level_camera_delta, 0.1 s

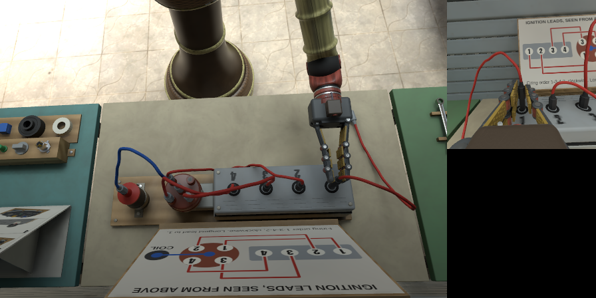R 212 708 189, 2 8 -100, -100 1 -2, 17. Camera 882, -6 94 34, 100 7 0

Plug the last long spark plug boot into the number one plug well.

R500511501500500500483
